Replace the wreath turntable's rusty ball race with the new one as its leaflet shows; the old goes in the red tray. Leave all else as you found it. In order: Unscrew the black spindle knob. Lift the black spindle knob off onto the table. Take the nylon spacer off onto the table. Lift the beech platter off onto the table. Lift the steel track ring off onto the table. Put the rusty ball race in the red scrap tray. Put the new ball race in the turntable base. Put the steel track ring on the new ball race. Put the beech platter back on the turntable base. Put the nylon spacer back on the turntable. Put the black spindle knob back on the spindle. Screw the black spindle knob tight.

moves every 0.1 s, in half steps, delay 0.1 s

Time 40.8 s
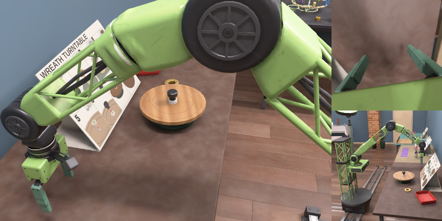C537 R427662383500600500477500403104e523540357

hold
R500494500
R500480500e500482500
R500462500e500464500
R500452500e500454500
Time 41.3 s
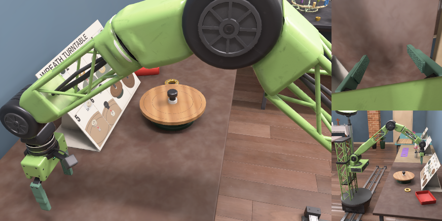C537 R427659383500600500477500403104e524538357

R500456500e500456500
R500464500e498460500
R500478500e498474501
R500494500
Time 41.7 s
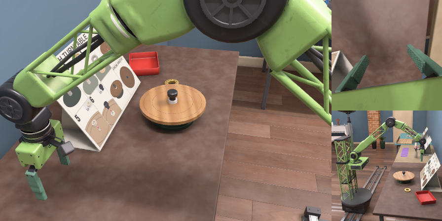C537 R427650383500600500477500403104e524529357

hold
hold
hold
R500498498500502500460
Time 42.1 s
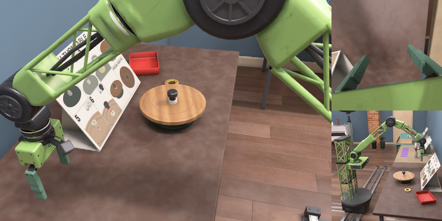C537 R427650383500600500477500403104e523528357

R501494494500516500460
R501488490500532500460
R503480482500552500461
R502474476500568500500
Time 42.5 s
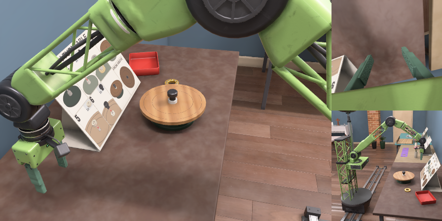C537 R428648381500600500461500408068e524527356

R503472472500576500500
R503474472500580500500
R505476472500580500500
R503476472500580500500
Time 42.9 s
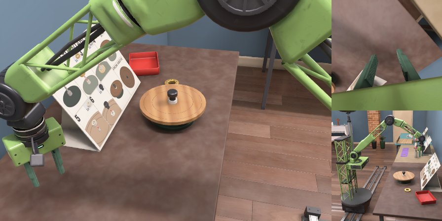C537 R428643375500600500417500444050e526523352

R503482474498578500500
R504484474498576500500
R503486478500562500500
R502490484500542500500
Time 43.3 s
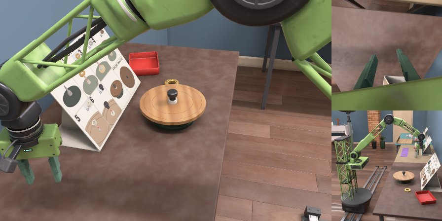C537 R429639370500600500400500497050e528520349

R500496492500522500500
R500498498500508500500
R500500498500502500500
hold
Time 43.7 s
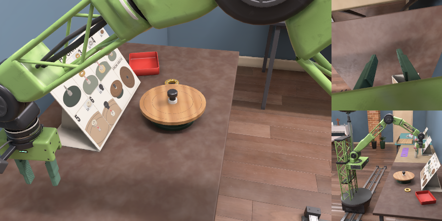C537 R429638368500600500401500512050e529519348

R500500500
B500503496
B500509487
B500518476
B500526465
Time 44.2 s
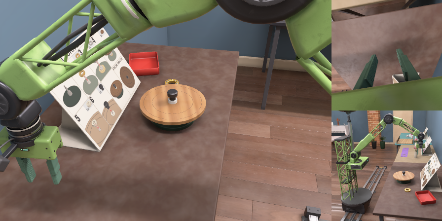C537 R430638370500600500401500513050e529519348

B499534454
B498540445
B496546437
B493552431
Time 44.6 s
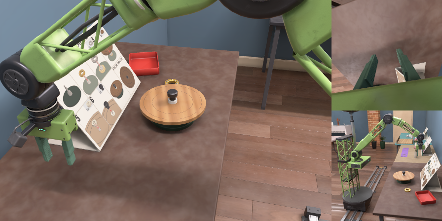C537 R435638387500600500403500526050e531519352

B490556426
B486558423
B482559421
B478559420
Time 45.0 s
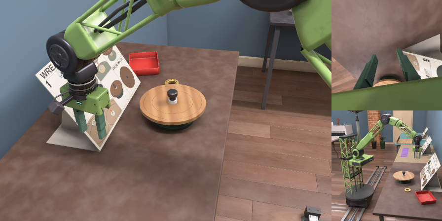C537 R453638411500600500411500546050e539519357

B475556421
B474552423
B473547428
B473541434
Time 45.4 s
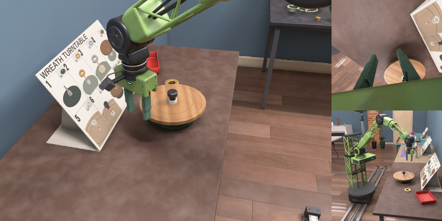C537 R483638430500600500425500566050e553519357

B474535442
B476528450
B480522459
B485516469
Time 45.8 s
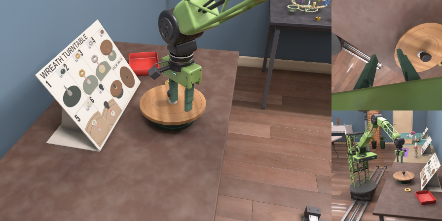C537 R512638438500600500437500578050e568519354

B490509480
hold
hold
hold
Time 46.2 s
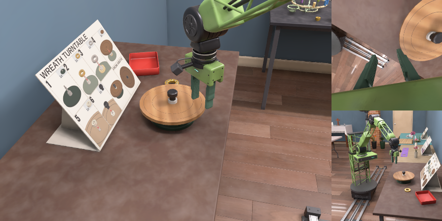C537 R524637440499600500443500582050e575519352

hold
hold
hold
R490500516500516500500
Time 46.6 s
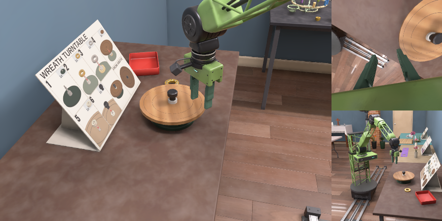C537 R523638440500600500442500582050e574519352

R479502536500534500500
R464510559500554500500
R456510575500570500500
R450516584500580500500
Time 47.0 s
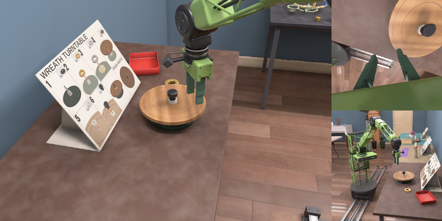C537 R518638449500600500469500595050e572525357

R451518587500582500500
R452520585502580500500
R452522583502576500500
R461520564502562500500
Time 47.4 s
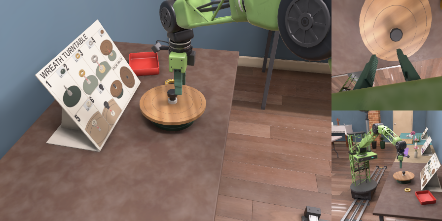C537 R508642467500600500528500596050e564545370

R474516545500542500500
R486506523502522500500
R496504509502508500500
hold
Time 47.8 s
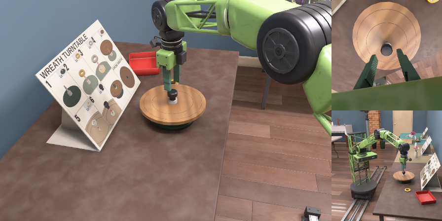C537 R503645476500600500553500585050e560560377

hold
hold
hold
R498500500
R498500501
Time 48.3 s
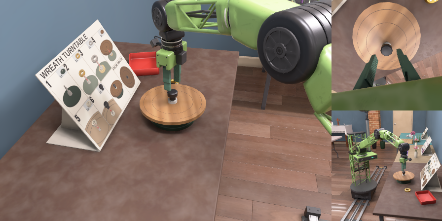C537 R503645476500600501553500585050e560560377

hold
hold
hold
R500514500500496500500
R500528500500492500500
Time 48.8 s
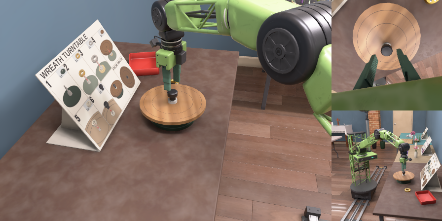C537 R503645476500600501553500585050e560560377

R500538500500492500500
R500538500
R500532500500498500500
R500524500
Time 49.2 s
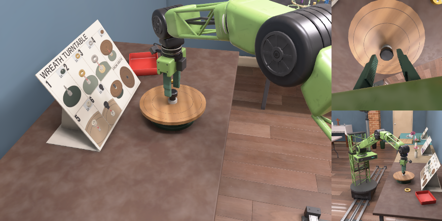C537 R503651476500600501549500587050e559562378

R500514500
R500508500
hold
hold
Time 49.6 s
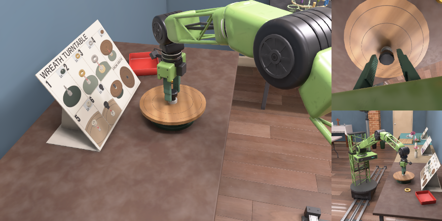C537 R503655476500600500548500588050e559564379

R500500500500500500460
R500500500500500500460
R500500500500500500460
R500500500500500500464
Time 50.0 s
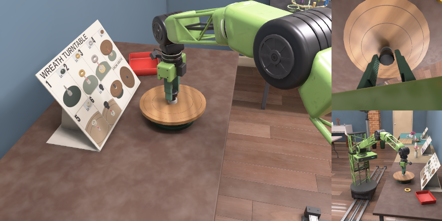C537 R503655476500600500548500588036e559564379

hold
hold
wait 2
R500500500500466500500
R500500500500432500500
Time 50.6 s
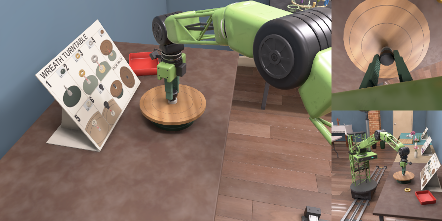C537 R503655476500600500548500587035e559564379

R500500500500418500500
R500500500500418500500
R500500500500418500500
R500500500500418500500
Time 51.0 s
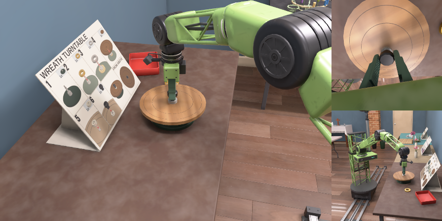C537 R503655476500600500496500600035e559563379

R500500500500418500500
R500500500500418500500
R500500500500418500500
R500500502500420500500
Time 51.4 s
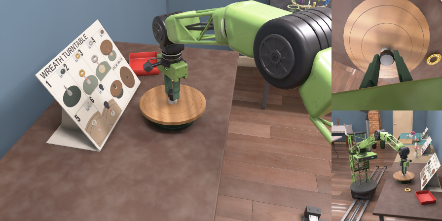C537 R503655476500600500440500580035e559563379

R500500502500420500500
R500500502500418500500
R500500502500418500500
R500500502500418500500
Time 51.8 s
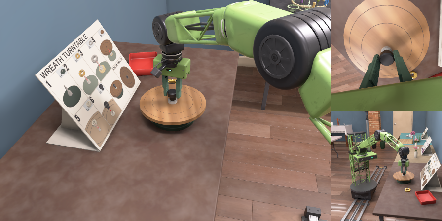C537 R503655476500600500405500532035e559564379

R500500502500418500500
R500500502500418500500
R500500502500420500500
R500500502500420500500
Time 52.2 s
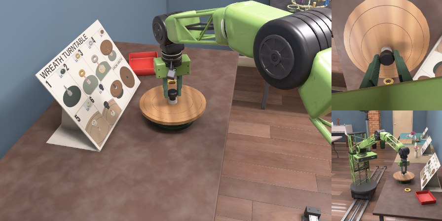C537 R503655476500600500404500472035e559564379

R500500502500418500500
R500500502500418500500
R500500502500418500500
R500500502500418500500
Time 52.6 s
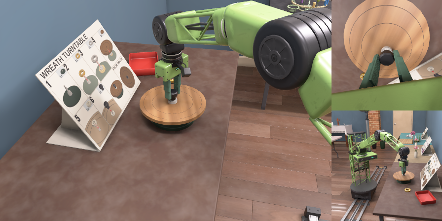C537 R503655476500600500437500422035e559564379

R500500502500420500500
R500500502500420500500
R500500502500418500500
R500500500500418500500
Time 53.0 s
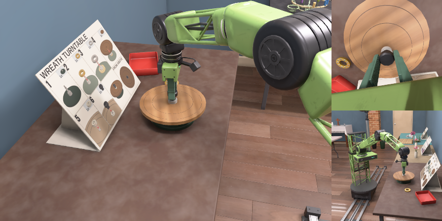C537 R503655476500600500492500400035e559564379

R500500500500418500500
R500500500500418500500
R500500500500418500500
R500500500500420500500
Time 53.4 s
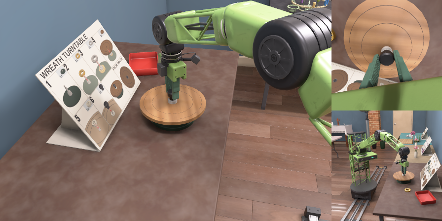C537 R503655476500600500551500414035e559564379

R500500500500420500500
R500500500500418500500
R500500500500418500500
R500500500500418500500
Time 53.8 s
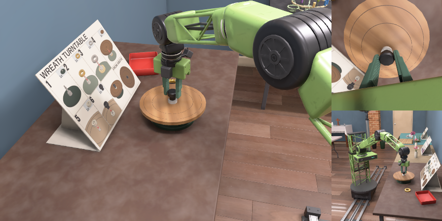C537 R503655476500600500591500458035e559564379

R500500500500418500500
R500500500500420500500
R500500500500430500500
R500500500500458500500
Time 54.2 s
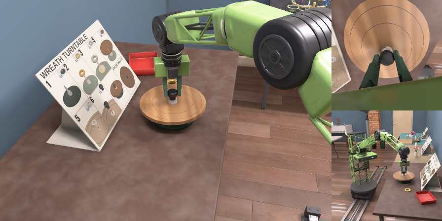C537 R503655476500600501599500517035e559564379

hold
hold
R500500500500502500510
R500500500500510500507
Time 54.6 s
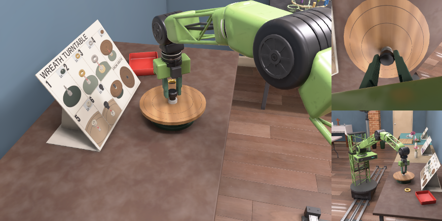C537 R503655476500600501594500535035e559564379

R500500500500538500500
R500500500500566500500
R500500500500580500500
R500500500500582500500
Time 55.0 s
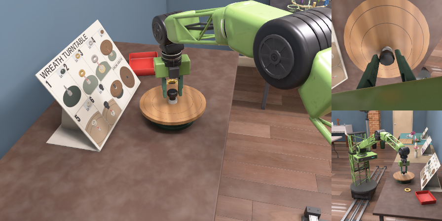C537 R503655476500600500600500509042e559564379

R500500500500582500500
R500500500500584500500
R500500500500584500500
R500500500500582500500
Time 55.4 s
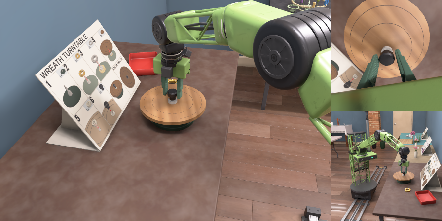C537 R503655476500600500586500450042e559564379

R500500500500582500500
R500500500500584500500
R500500500500584500500
R500500500500582500500
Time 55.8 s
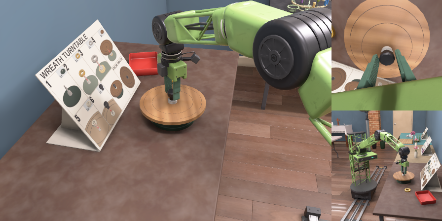C537 R503655476500600500541500409042e559564379

R500500500500582500500
R500500500500582500500
R500500500500582500500
R500500500500584500500
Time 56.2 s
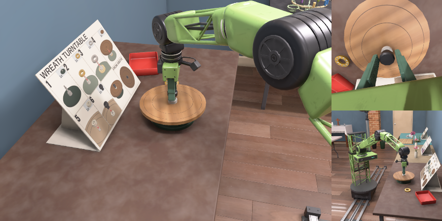C537 R503655476500600500481500402042e559564379

R500500500500584500500
R500500500500582500500
R500500500500582500500
R500500500500584500500
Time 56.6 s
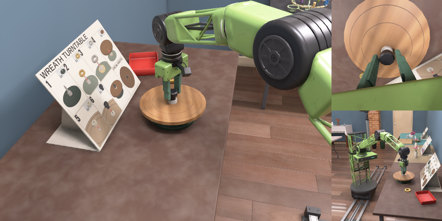C537 R503655476500600500428500431042e559564379

R500500500500584500500
R500500500500582500500
R500500500500582500500
R500500500500582500500
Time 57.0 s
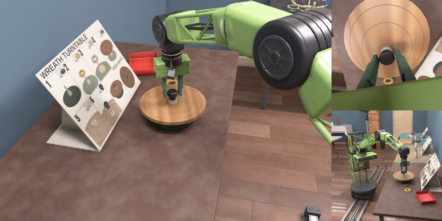C537 R503655476500600500401500486042e559564379

R500500500500582500500
R500500500500584500500
R500500500500584500500
R500500500500582500500
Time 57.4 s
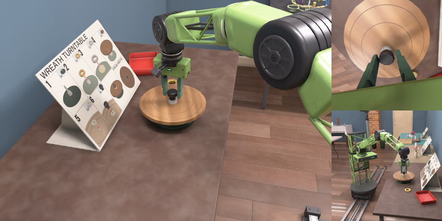C537 R503655476500600500411500546042e559564379

R500500500500582500500
R500500500500584500500
R500500500500584500500
R500500500500580500500
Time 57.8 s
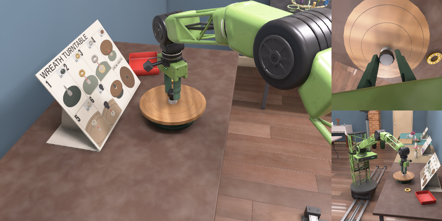C537 R503655476500600500454500589042e559564379

R500500500500556500500
R500500500500526500460
R500500500500508500460
R500500500500502500462
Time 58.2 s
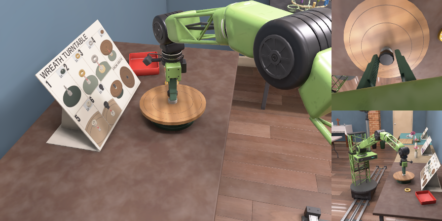C537 R503655476500600500494500600039e559564379

R498498501502476500500
R498498500502442500500
R500498502500422500500
R500498502500416500500
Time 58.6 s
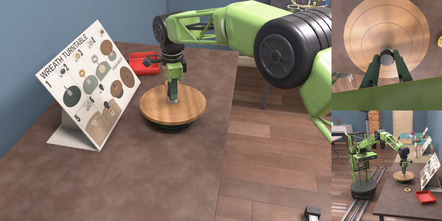C537 R503655476500600500476500597035e559564379

R500498500502416500500
R498498500502418500500
R500498500500418500500
R500498500500418500500
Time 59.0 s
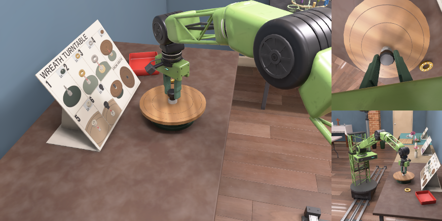C537 R503655476500600500424500566035e559564379

R500498500500418500500
R500498500500418500500
R500498500500418502500
R500498500500418502500
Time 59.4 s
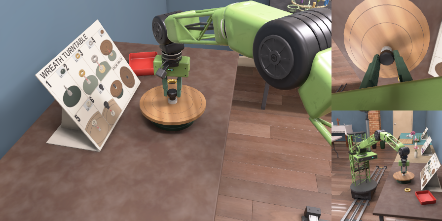C537 R503655476500600500401500510035e559564379

R500498500500418500500
R500498500500418500500
R500498500500418502500
R500498500500418502500
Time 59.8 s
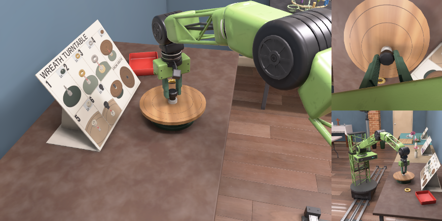C537 R503655476500600500413500451035e559564379

R500498500500418500500
R500498500500418500500
R500498500500418502500
R500498500500418500500
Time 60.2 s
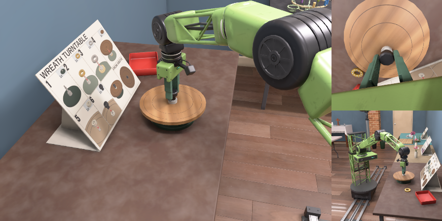C537 R503655476500600500456500410035e559564379

R500498500500418500500
R500498500498418500500
R502498500498418500500
R500498500500418500500
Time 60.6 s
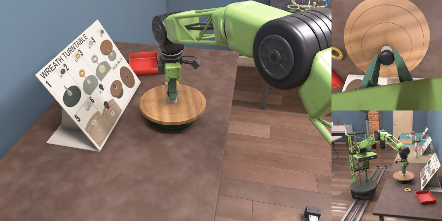C537 R503655476500600500516500401035e559564379

R500498500500418500500
R500498500498418500500
R502498500500418500500
R502498500500418500500
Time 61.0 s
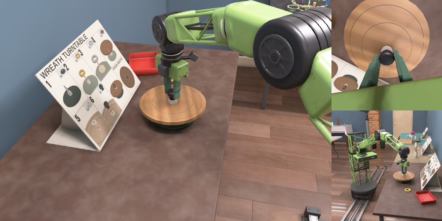C537 R503655476500600500569500428035e559564379

R500498502498418500500
R500498502500418500500
R500498502500420500500
R500498502500420500500
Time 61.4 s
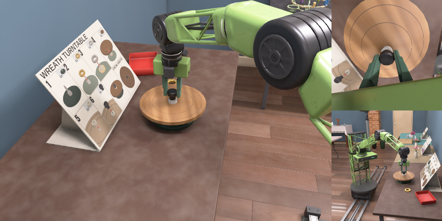C537 R503655476500600500598500481035e559564379

R500498502500420500500
R500498502500444500500
hold
R500498502500496500500
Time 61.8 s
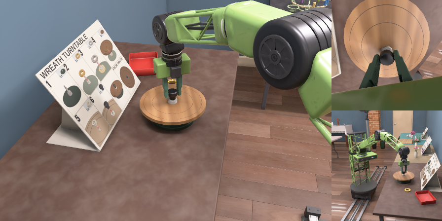C537 R503655476500600500594500533035e559564379

hold
R500498502502500500510
R500498502502502500507
R500500500500506500500
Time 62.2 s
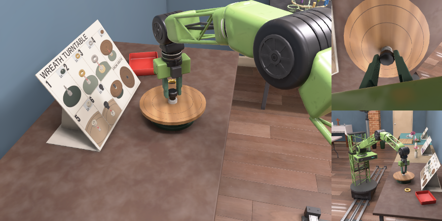C537 R503655476500600500594500535038e559563379

R500502500498532500500
R500500500500562500500
R500500500500580500500
R500500498500584500500
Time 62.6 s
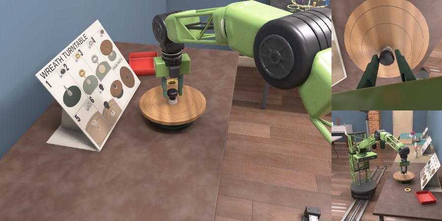C537 R503655476500600500599500512042e559564379

R500502500500582500500
R500500500500582500500
R500500500498584500500
R500500500498584500500
